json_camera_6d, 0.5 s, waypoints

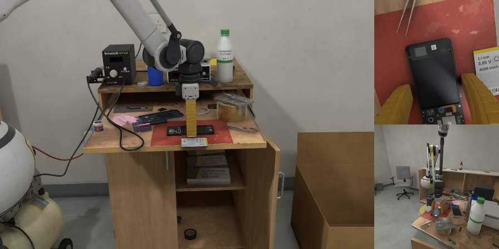R 14 18 1199, 3 93 37, 2 37 -93, 80. Camera 1212, -3 -93 -37
{"arm": {"position": [0.014, 0.018, 1.199], "rotation": [0.999, -0.034, 0.005, 0.017, 0.365, -0.931], "gripper": 0.080}}

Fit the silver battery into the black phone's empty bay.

{"arm": {"position": [0.014, -0.005, 1.169], "rotation": [0.954, 0.083, -0.289, -0.299, 0.357, -0.885], "gripper": 0.094}}
